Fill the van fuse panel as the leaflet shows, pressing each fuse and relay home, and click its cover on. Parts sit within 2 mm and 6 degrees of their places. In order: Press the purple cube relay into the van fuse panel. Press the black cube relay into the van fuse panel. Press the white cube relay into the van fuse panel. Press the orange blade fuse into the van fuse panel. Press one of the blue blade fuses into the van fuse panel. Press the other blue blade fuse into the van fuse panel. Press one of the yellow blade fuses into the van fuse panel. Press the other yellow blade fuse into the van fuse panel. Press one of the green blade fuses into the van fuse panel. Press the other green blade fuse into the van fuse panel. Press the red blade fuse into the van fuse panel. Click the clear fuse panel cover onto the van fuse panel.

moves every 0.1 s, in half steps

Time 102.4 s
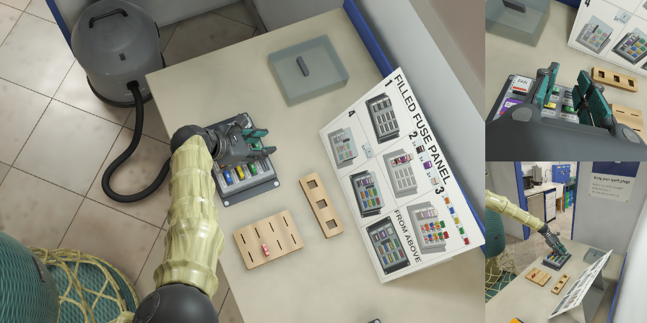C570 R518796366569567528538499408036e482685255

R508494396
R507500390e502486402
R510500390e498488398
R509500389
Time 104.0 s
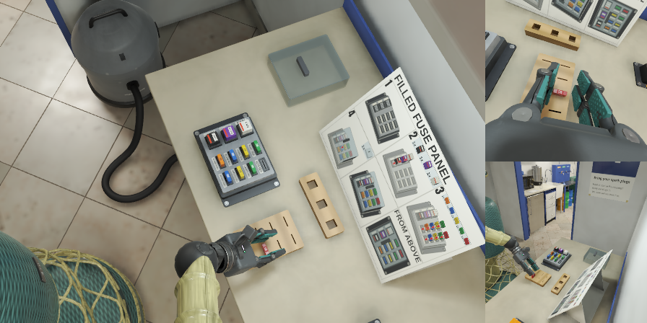C570 R523803307569567528538499407036e484689198

hold
R499498504
hold
hold
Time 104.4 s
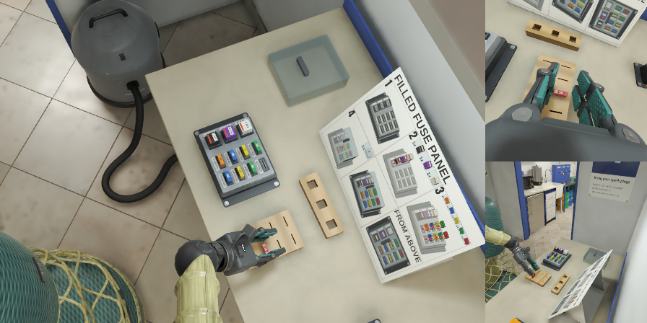C570 R523803308569567528538499407036e484689198

hold
hold
R500512500
R499524502500498500500
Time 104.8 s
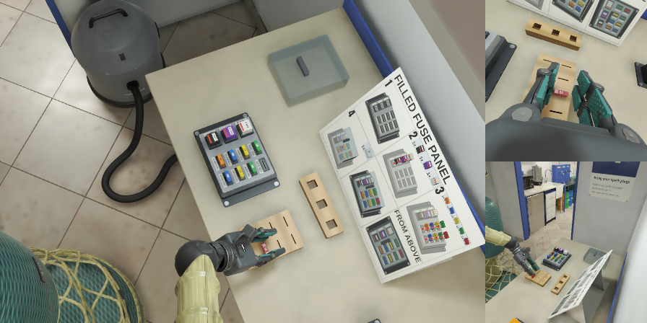C570 R523805308569567528538499408036e484689199

R498530499
R498528499
R498516499
hold
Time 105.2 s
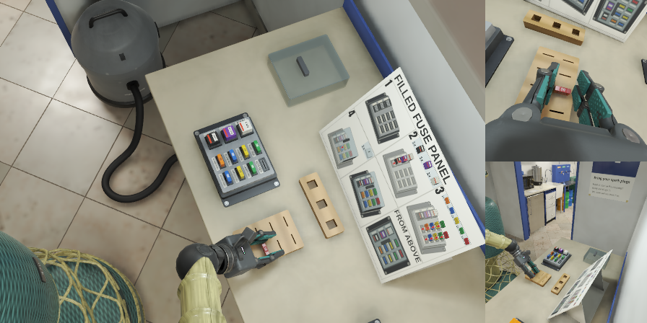C570 R523809308568567528539499408036e488693200

hold
R499500502500500500464
hold
hold
hold
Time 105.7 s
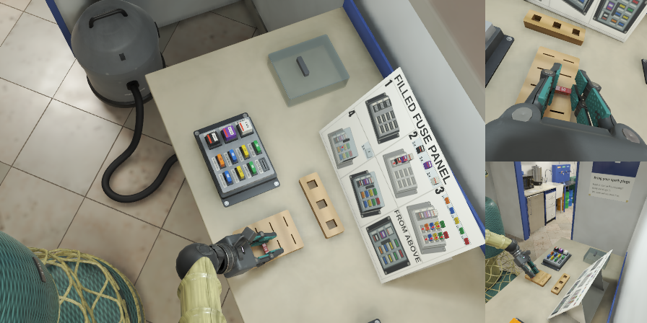C570 R523809308568567528539499408028e488693200

hold
hold
R500478500e483480498
R499454502
R498438509
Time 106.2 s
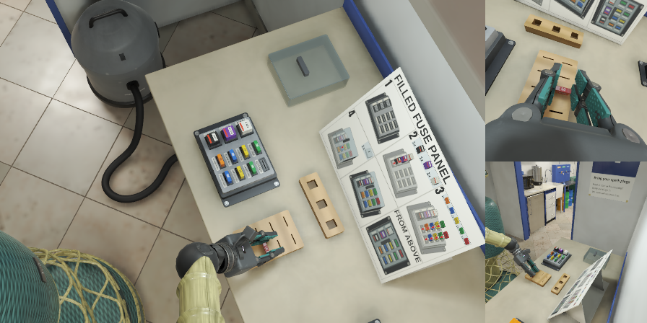C570 R523805308568567528539500408028e485689199

R499438523
R500450552
R501466582
R499484599
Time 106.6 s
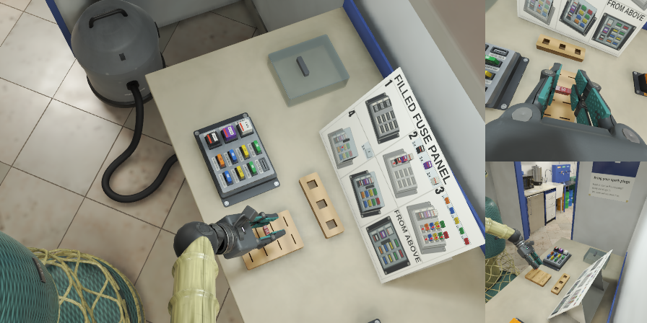C570 R523794318568567528538499408028e480682207

R498494607
R497500605
R497500605
R498500607
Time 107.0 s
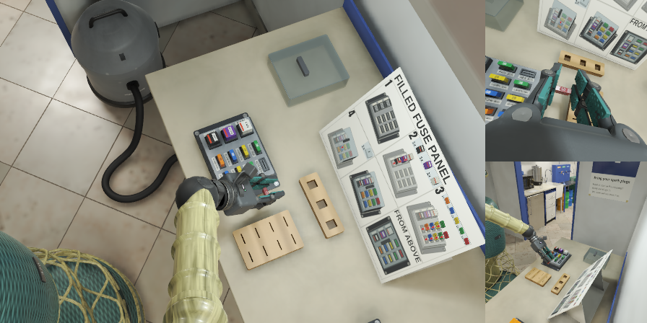C570 R522793341568568528538499408028e481681230

R499502602
R498514591e498512591
R497526571e502518578
R497530540e508520549
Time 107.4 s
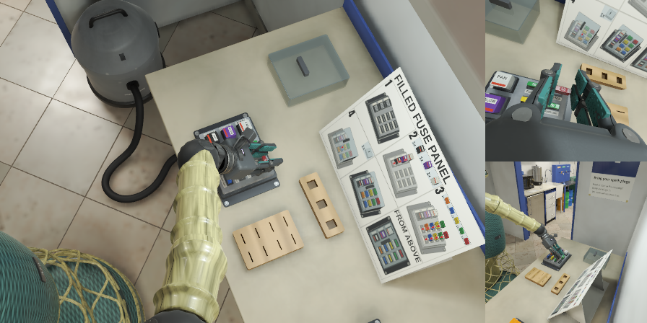C570 R522796361568567528538499408028e482684250

R501528511e513518522
R501518498500500500500e510512506
hold
hold
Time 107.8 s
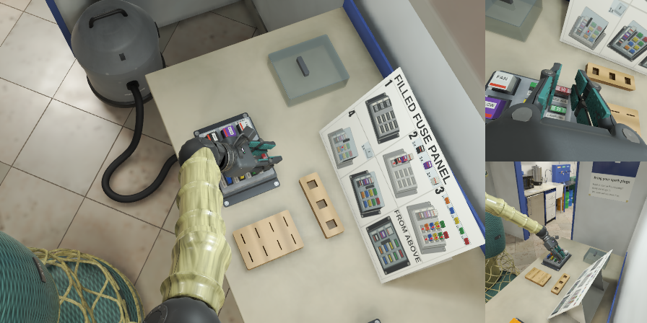C570 R522800363568567528538499408028e483686253

R501498498
hold
hold
R498500499
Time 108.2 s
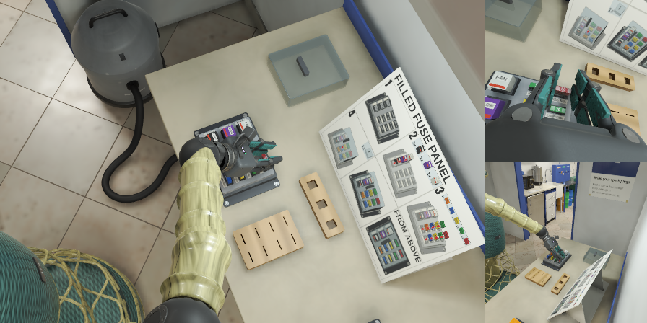C570 R522800362568567528538499408028e483686252

R500500497
hold
hold
hold
R497502500
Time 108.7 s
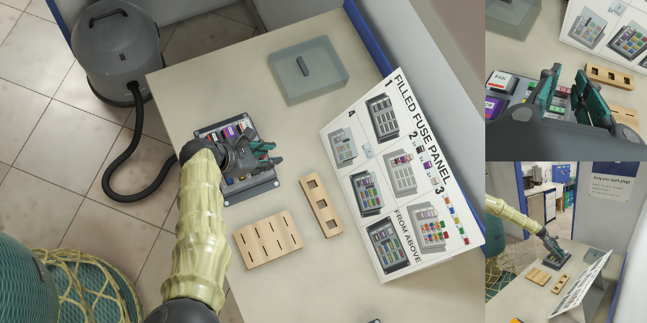C570 R522800362569567528538499408028e484686252

R497508500501500498500
R499516502
R500522503
hold
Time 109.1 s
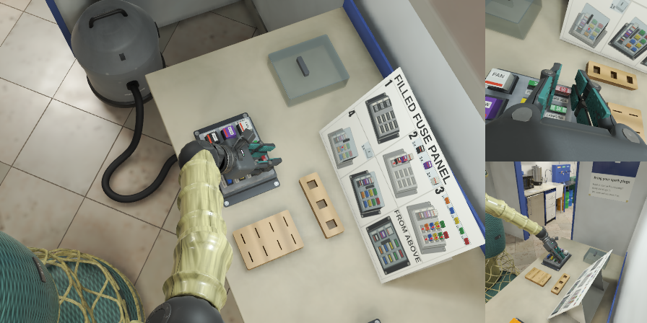C570 R522803362569567528538499408028e485688253

R500508500
hold
hold
R502512501
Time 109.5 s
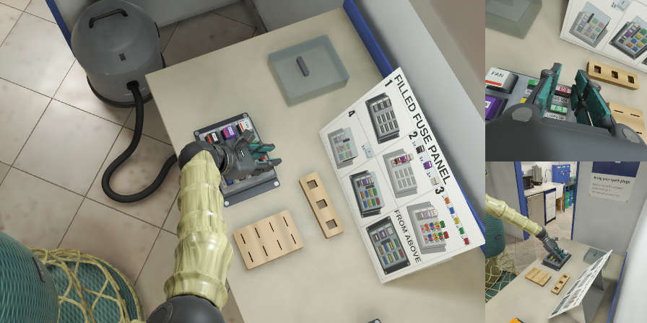C570 R522803362569567528539499408028e485688253

R504522501
R506530502
R509536502
R507530504
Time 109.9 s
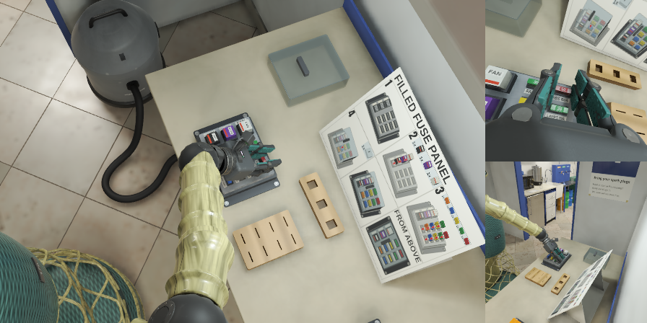C570 R522805362569566529539499408028e486689254

hold
hold
R504514501
R500502500
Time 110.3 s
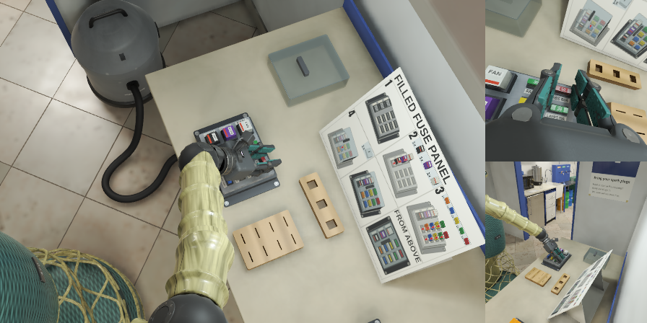C570 R522805362569567528538499408028e486689254

R500498500
hold
hold
R500498500498500499510
R500498500498500499508
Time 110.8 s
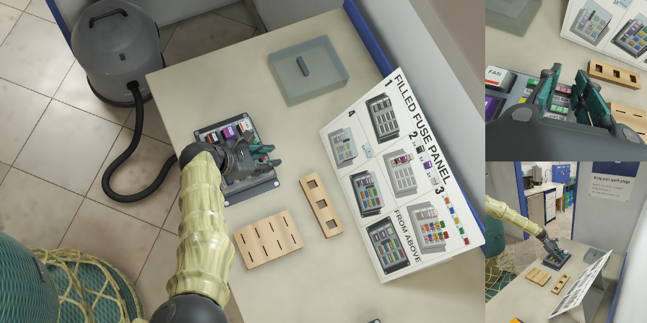C570 R522805362569567528539499408031e486689254

hold
hold
hold
hold
hold
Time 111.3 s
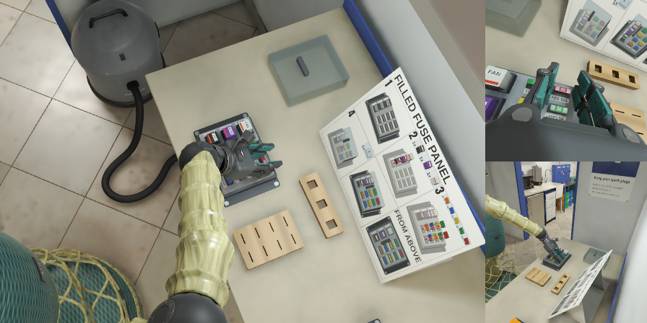C570 R522805362569567528538499408036e485689254

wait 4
R497500500
R496500502
hold
hold
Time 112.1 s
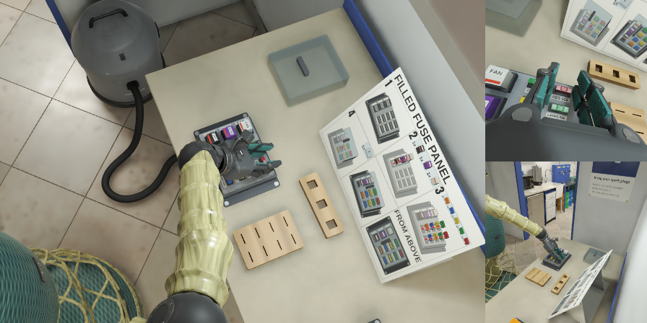C570 R522805362569567528538499408036e485689254

hold
R500476500
R500452503500500500540
R505442515500500500540
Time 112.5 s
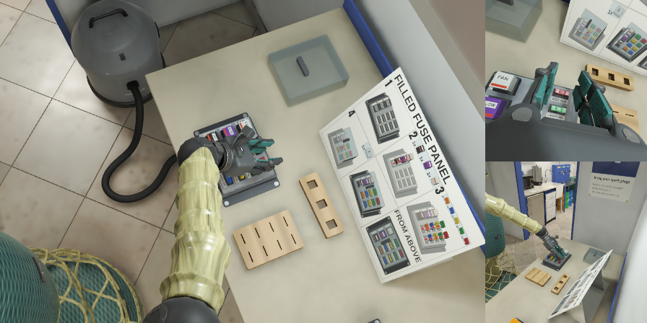C570 R522798363569567528539499408048e483686253

R514450533500500500540
R526470562500500500521
R534488587e496516566
R537496601501500498500
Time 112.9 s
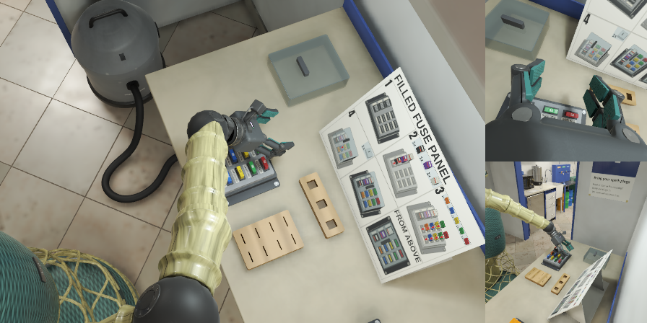C570 R528792378569567528538498408080e481686260

R538498604
R539500599503500497500
R540500600
R539500602
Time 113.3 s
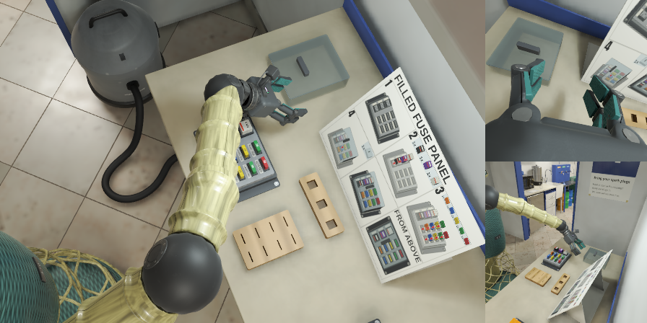C570 R537792399570566528538499407080e482695277

R539500602503500497500
R540500600
R540500600
R535504591503498497500
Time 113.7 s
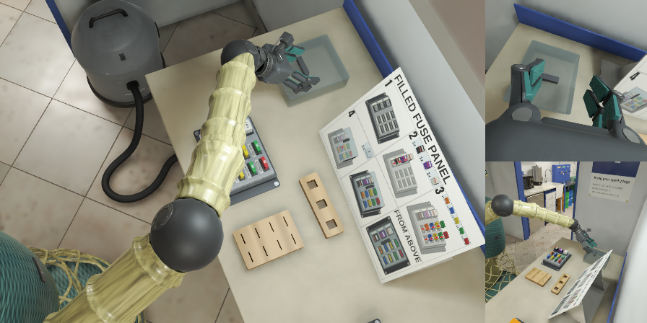C570 R545792421570566528538499407080e482708293

R528508574
R519512548
R510516525
hold
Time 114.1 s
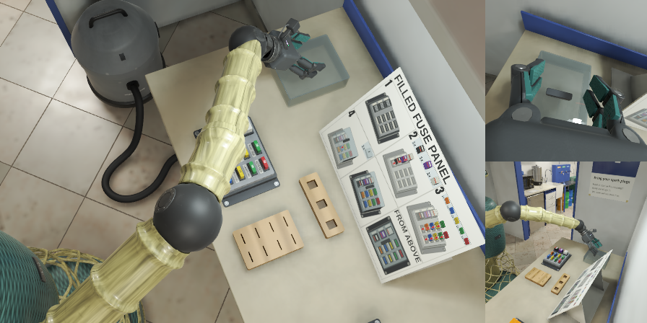C570 R549795430570565529538499408080e481718303

R502502501
R500498500
hold
R500504500
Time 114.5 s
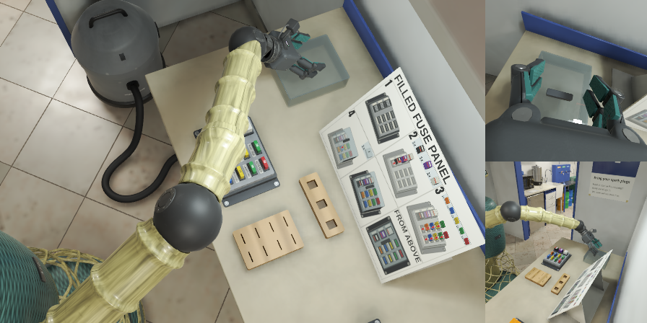C570 R549795430571564529539499408080e481718303

R497514500
R497524500501502498500
R496530502
R494530500
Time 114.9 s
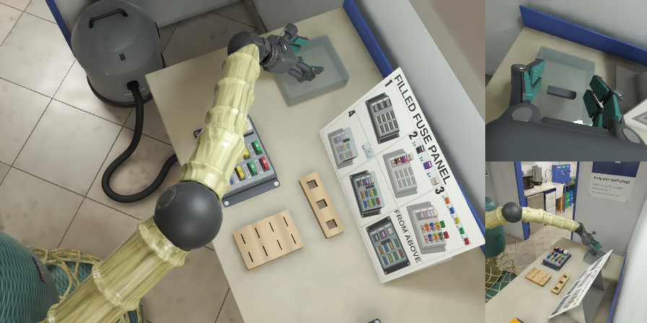C570 R548801430571564529538500407080e481720304

R496520499
hold
hold
R500500500500500500460
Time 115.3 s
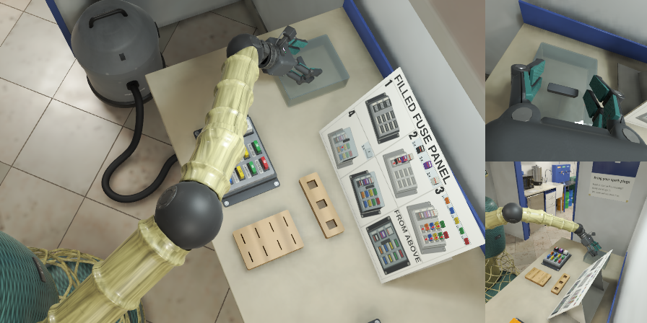C570 R548802430571564529538500407080e482720305

R500500500500500500460
R500500500500500500460
R500500500500500500460
R500500500500500500490
R500500500500500500490
R500500500500500500490
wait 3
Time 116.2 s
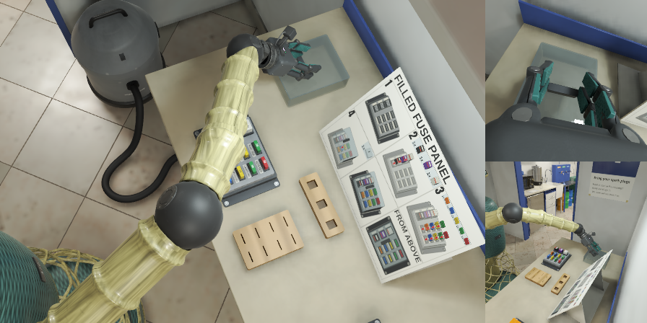C570 R548802430571564529538500407055e482721305

hold
R500486500
R500470500
R495442496
R488424487
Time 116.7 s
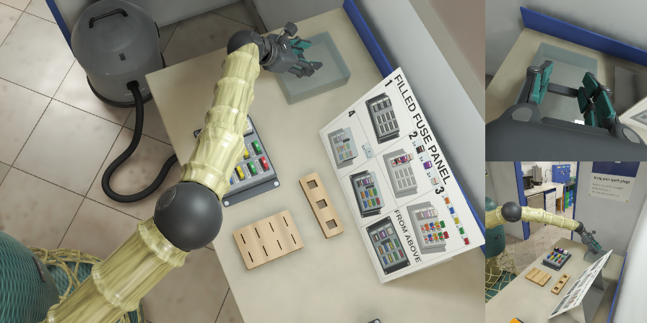C570 R548797430571564529538500407055e481718303

R472420468500502500500e485436469
R461436451500508500500e479430463
R459460446500520500500e474444481
R464482453497532500500e469464502
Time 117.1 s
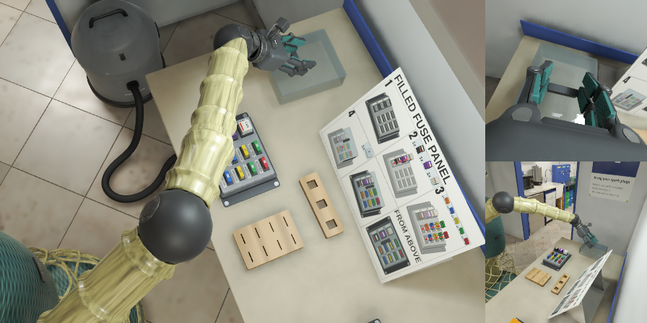C570 R541783421573564524531500405055e477704296

R469496460497536500500e467478519
R470500461500538500500
R470500458500538500500
R469500460498538499500
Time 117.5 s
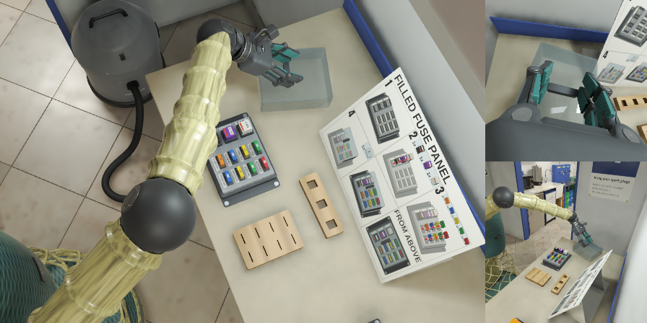C570 R535782413577564506508500400055e471700300

R469500463498538499500
R469500463500540500500
R469500460500540500500
R471500460499538502500
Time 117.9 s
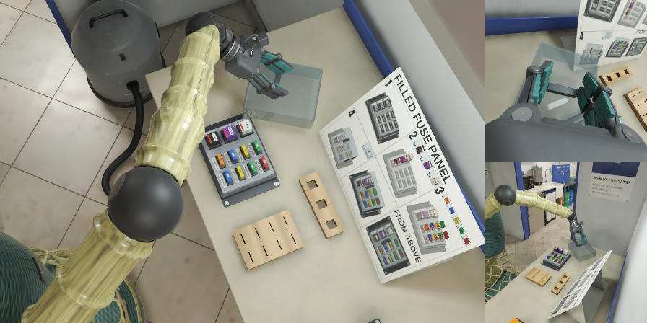C570 R527782404575564482477500403055e466699304

R470500461497538500500
R470500461498538499500
R470500461498538499500
R470500461500538500500
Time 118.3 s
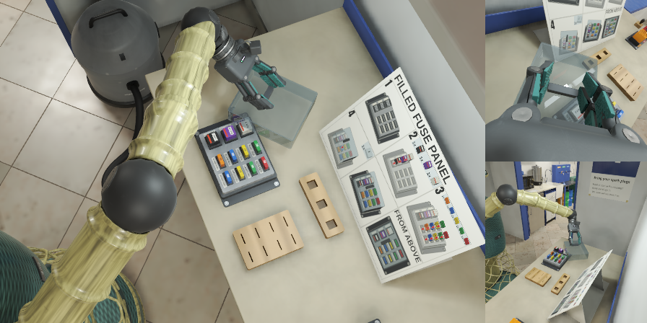C570 R521782395568563462451500413055e463700307

R467500461500538500500
R467500461498538499500
R469500463498538499500
R469500463500540500500
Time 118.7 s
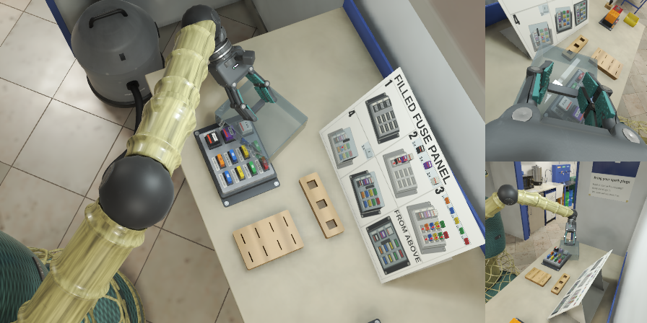C570 R514782387555563445429500429055e462700309

R470500461500540500500
R469500460497538500500
R464502456497536500500
R463506455500534500500
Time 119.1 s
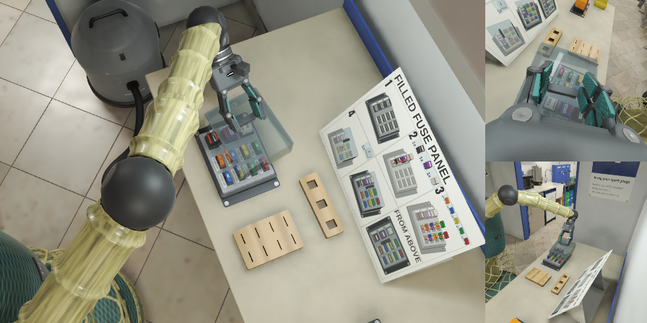C570 R507783378538563432413500451055e463700308

R469522460500524500500
R477536472500512500500
R488538487
R497530497
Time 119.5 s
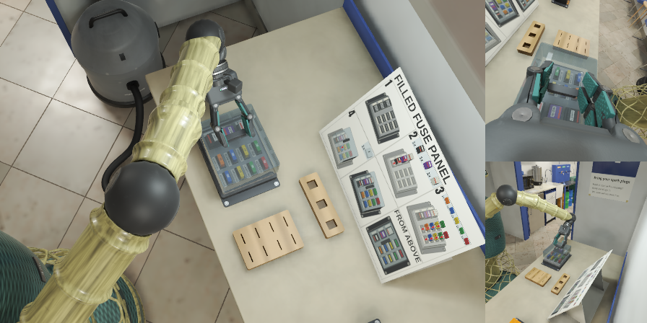C570 R502789372531563429408501461055e465700306

R500516500
R500506500
hold
hold
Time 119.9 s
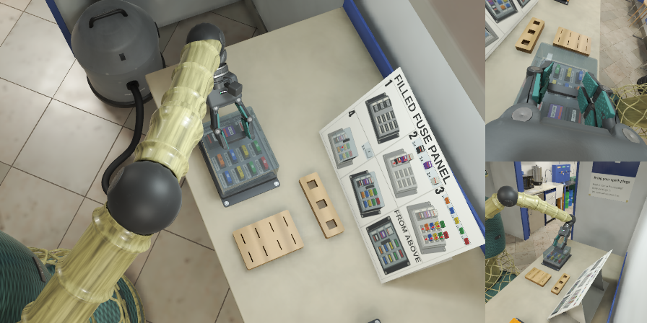C570 R502791372530563429408501461055e465701307

R497500503
R495504503
R495506503
R499508502
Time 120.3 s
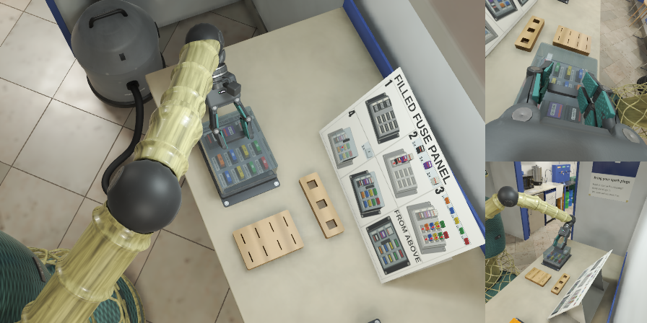C570 R501792373530563429408501461055e465702307

R500512500
R500516500
R498520499
R498522499
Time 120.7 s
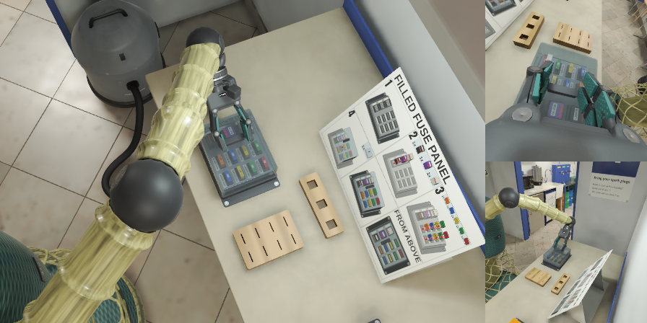C570 R501796372530563429408501461055e466704308

R500524500
R500526500499500502500
R500526500
hold
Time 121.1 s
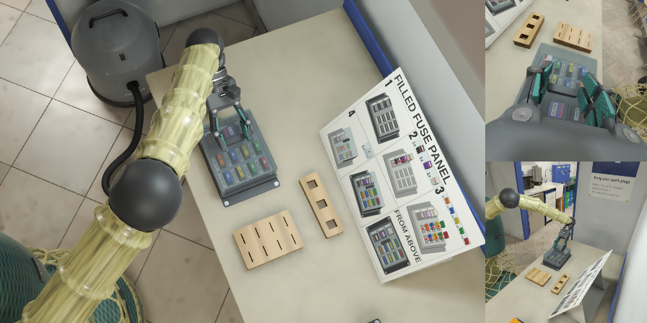C570 R501797373531563428408501461055e466705309

hold
R500510500
R499496502
R499492502
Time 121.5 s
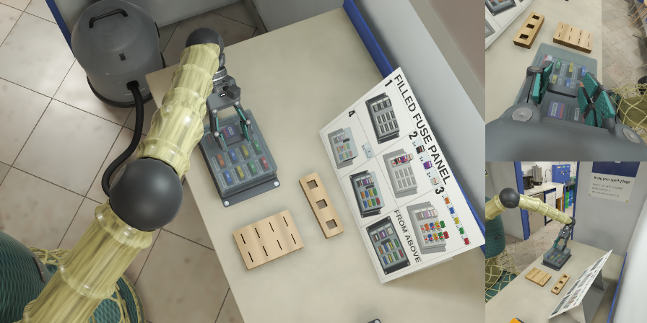C570 R501797373531563428408501461055e465704309

hold
R500492500
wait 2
R499496502
R499502502500500500525
hold
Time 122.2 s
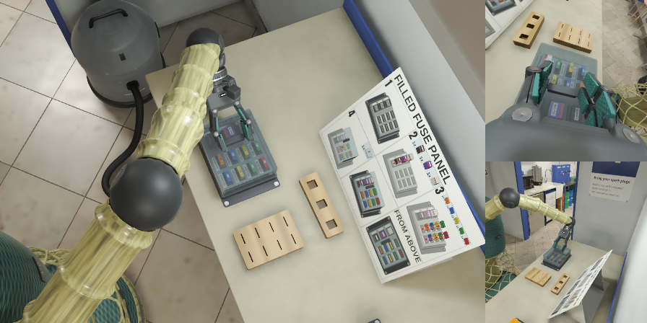C570 R501797373531563429408501461065e466704309

hold
hold
R498502499
hold
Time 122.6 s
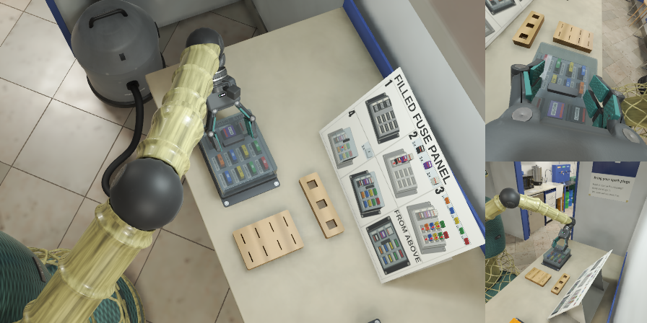C570 R501797373530563428408501461081e466704309

hold
hold
R500486500
R500466500
R498438496
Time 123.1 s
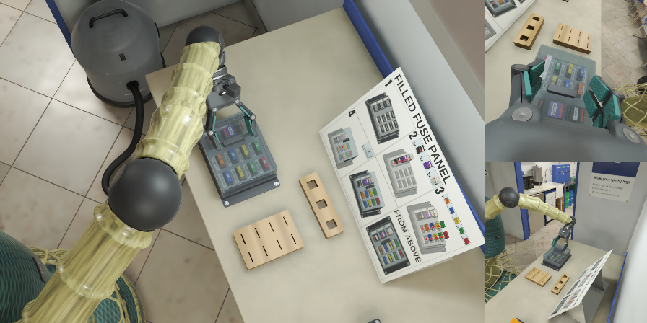C570 R501795373530563428408501461081e465703308

R492418488
R475412471e462432467
R462414452e444416460
R454422442
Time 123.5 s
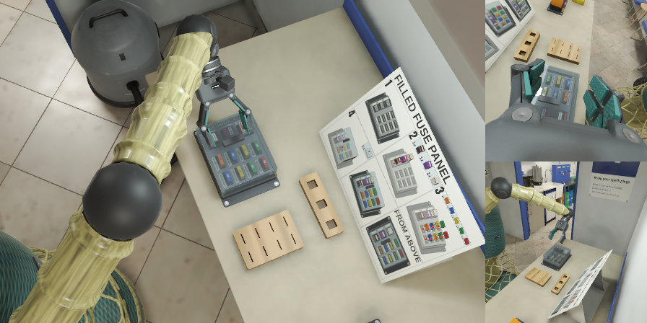C570 R497776367531563429408501461081e457688301

R456432444e448426453
R468452457e441440473
R478470473497502500500e458462485
R489486488
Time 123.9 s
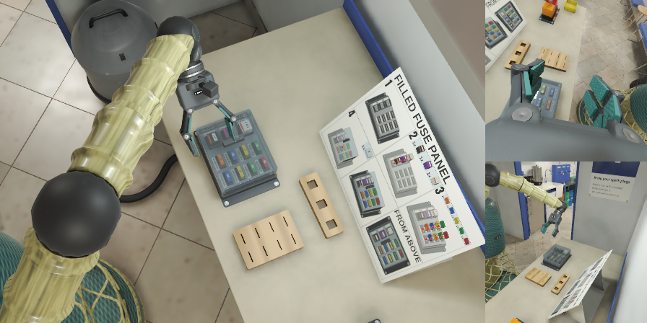C570 R490765358531563429408501461081e447676293

hold
hold
hold
hold
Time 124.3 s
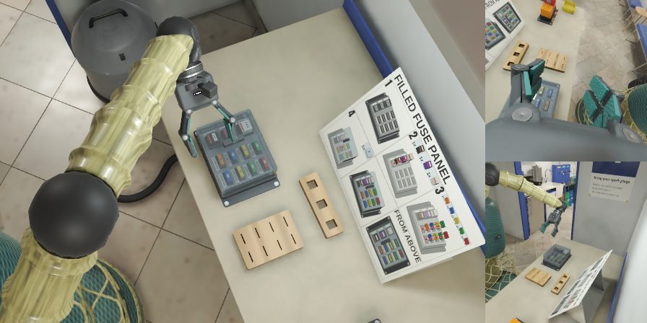C570 R489764357530562428408501462081e446675293

hold
hold
hold
hold
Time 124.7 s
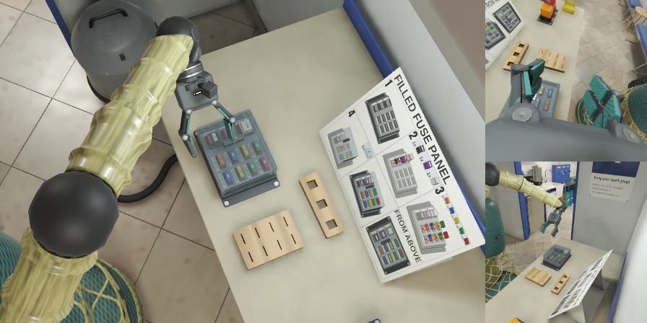C570 R489764357530562428408501462081e446675293

hold
hold
hold
hold
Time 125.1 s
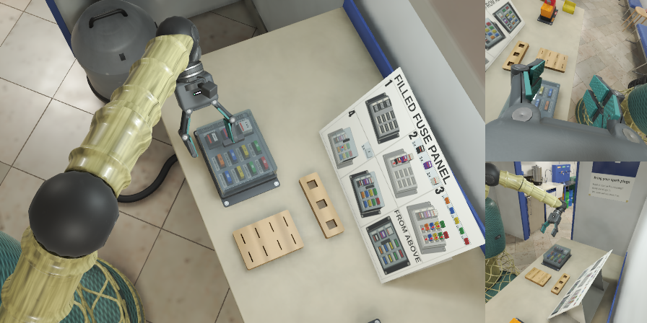C570 R489764357530562428408501462081e446675293

hold
